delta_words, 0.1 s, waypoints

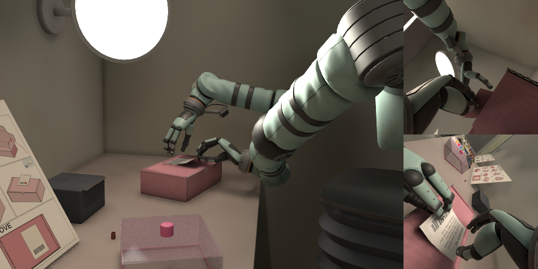R -63 240 1106, -19 98 9, -59 -4 -81, 40, tips 12 13 105, 18 65 105, 4 66 105. L 4 252 1072, -90 40 17, 36 90 -23, 0, tips 13 -35 104, 17 -44 105, 3 -45 105. Base. Camera 1120, 0 17 98, 100 -3 0

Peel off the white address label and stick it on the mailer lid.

R left 2 down 22 away 2 tipnear 1 close 1t500500500i500500500m500500500 L right 0 tipaway 0t499493498i500506498m500503499 B500500500
